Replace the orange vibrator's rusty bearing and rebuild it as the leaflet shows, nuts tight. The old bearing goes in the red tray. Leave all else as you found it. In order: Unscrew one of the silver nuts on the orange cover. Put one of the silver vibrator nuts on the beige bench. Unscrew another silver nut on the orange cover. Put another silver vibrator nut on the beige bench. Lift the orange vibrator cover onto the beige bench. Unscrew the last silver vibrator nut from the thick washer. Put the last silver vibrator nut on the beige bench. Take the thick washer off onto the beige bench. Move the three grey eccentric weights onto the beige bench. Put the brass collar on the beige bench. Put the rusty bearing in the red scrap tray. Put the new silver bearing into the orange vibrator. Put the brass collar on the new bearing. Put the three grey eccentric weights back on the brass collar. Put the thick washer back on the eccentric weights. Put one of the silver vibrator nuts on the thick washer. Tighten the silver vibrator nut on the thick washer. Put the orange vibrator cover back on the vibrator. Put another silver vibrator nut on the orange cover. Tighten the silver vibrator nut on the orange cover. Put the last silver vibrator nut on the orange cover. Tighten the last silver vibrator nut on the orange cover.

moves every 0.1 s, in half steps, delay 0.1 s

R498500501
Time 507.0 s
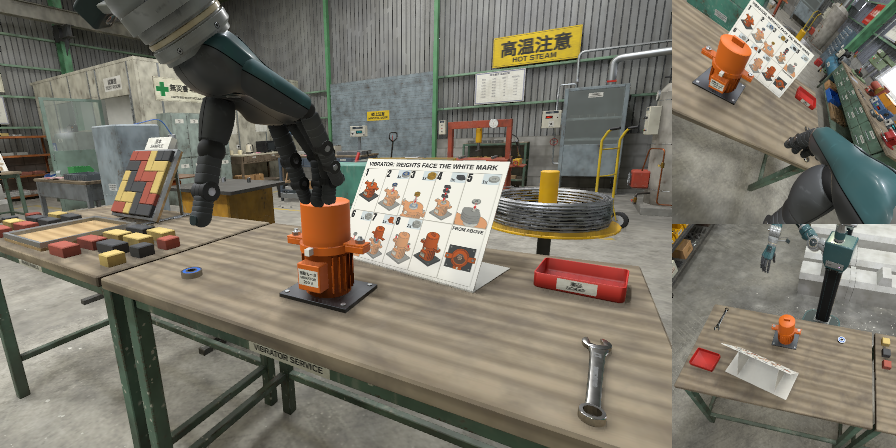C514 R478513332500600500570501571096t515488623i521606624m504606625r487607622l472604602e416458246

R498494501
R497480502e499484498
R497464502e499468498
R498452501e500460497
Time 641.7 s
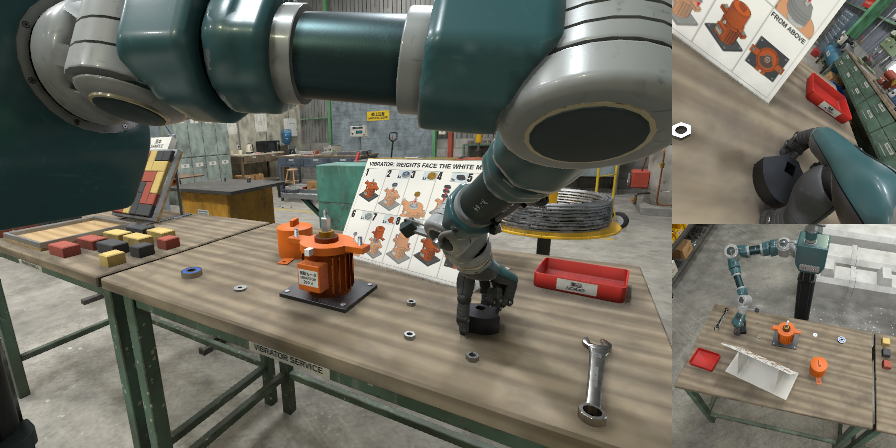C514 R555579398500600500575500566072t515502625i523590626m506590625r490542559l478540554e535489309

Rr500500504l500500502
R497498500r500500502
R497488500r500500502l501500502
R497474500r500500502
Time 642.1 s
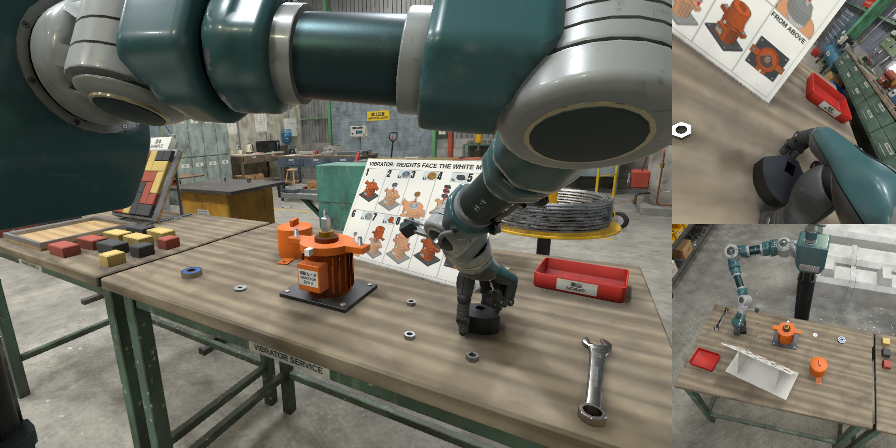C514 R555579398500600500575500566075t515502625i523591625m506592625r490541564l478539556e535489309

R497448500l500500502
R493428501m500499500r500500501l500500502
R476416513500498500500
R456414525500496500500t500502500i500498500m500498500
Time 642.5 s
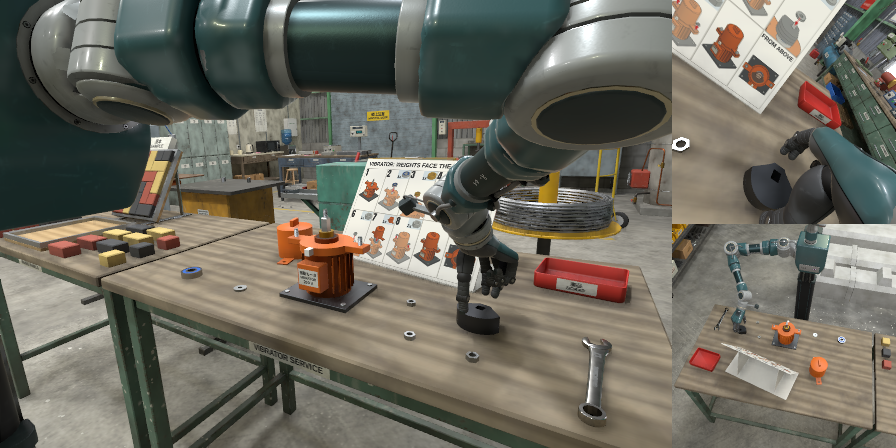C514 R555567398500600500575500566075t515502625i523591625m506592625r490541566l478539559e534486305

R437420537500492500500t500507500i500493500m500493500
R425430545500490500500t500512500i500488500m500488500
R416438550500490500500t500507500i500494500m500493500
R413444552500488500500t500506500i500498500r500500499
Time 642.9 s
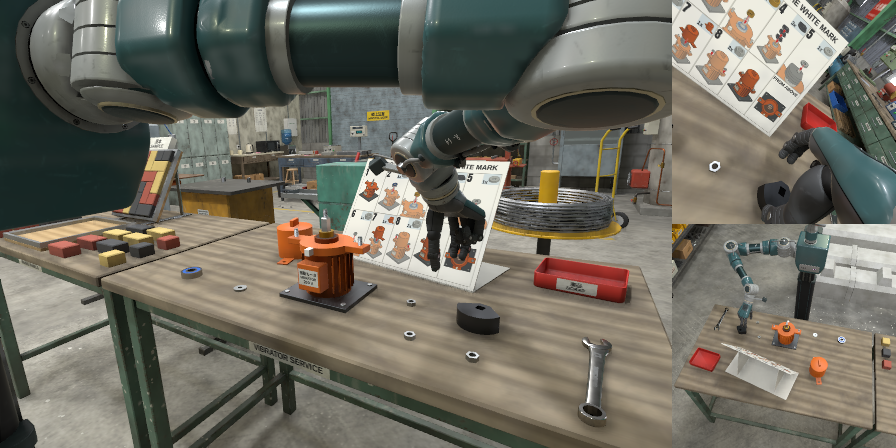C514 R541551407500600501571499571057t515511625i523582626m506583625r490540566l479539559e535484307

R410448552500488500500t500499500i500499500m500498500r499500500e514492562
R410452552498488501500t500503500i500497500m500496500
R409452553498486501500t500508499i500495499m500495499r500500499l500500499
R409454554500486500500t500501500i500499500m500499500r501500500l501500500
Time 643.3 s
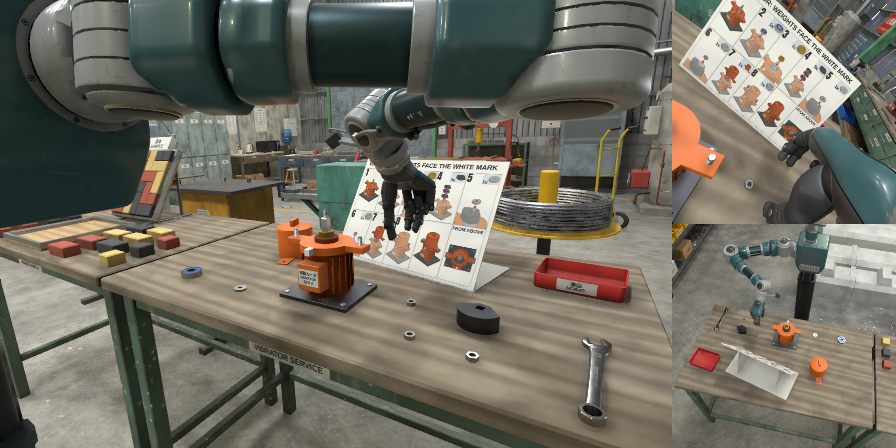C514 R523540418500600500564500577051t515513625i523580625m506579625r490540566l478539559e538483319

R409454554500488500500t500503500i500498500m500498500
R409454554500490500500t499498500i500500501m500501500r500500501l500500501
R409458554500490500500e492484600
R410466552500490500500i500501500m500501500e488480598
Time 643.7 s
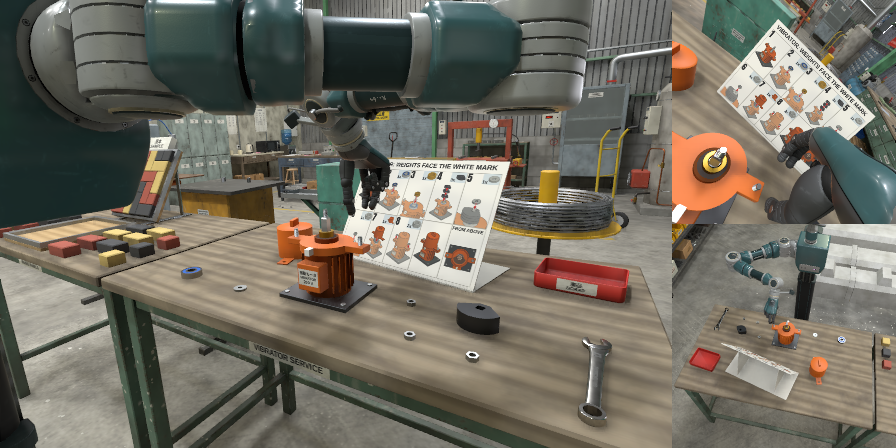C514 R505531430500600500558500582047t515516624i523578626m506578625r490540566l479539560e539482339

R422480544
R440496534500496500500
R465510520
R484522506
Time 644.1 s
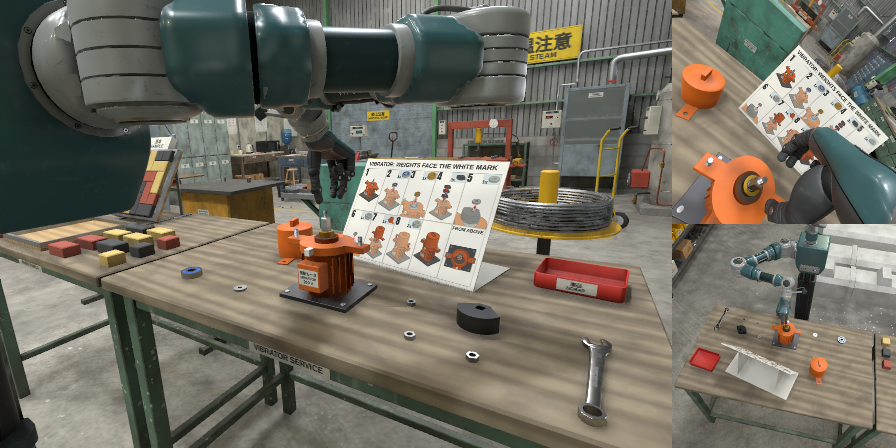C514 R490528439501600500554500584048t515515624i523579625m506578625r490540566l478539560e536479357

R496516498
hold
R497500500
hold
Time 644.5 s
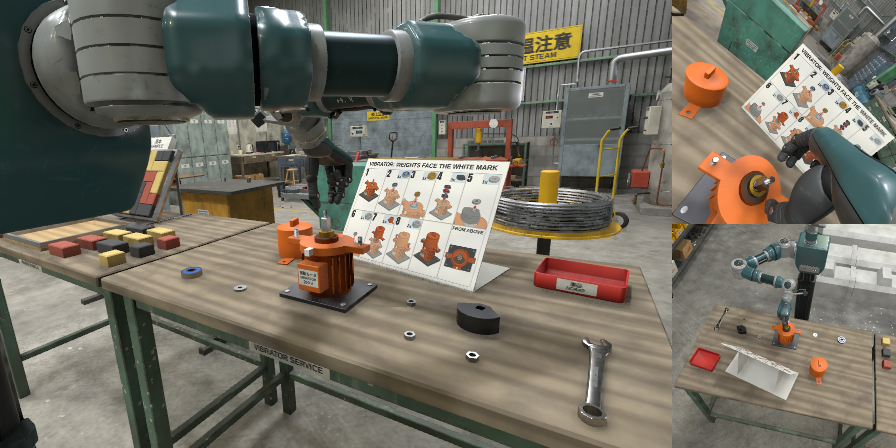C514 R490531439500600500554500584048t515515624i523579625m506578625r490540566l478539560e536481359

hold
hold
R497508500
R497518500
R497534500
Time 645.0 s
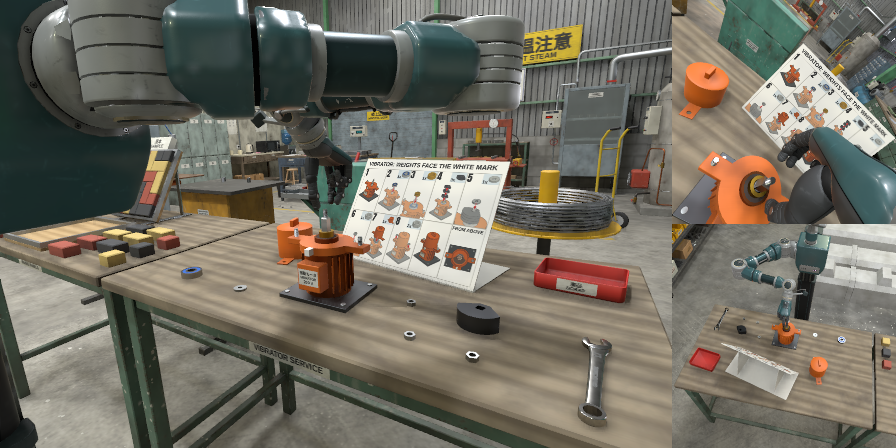C514 R490531439500600500554500584048t515515624i523579625m506578625r490540566l478539560e536481359

R497546500
R497554500
R497552500
R497540500
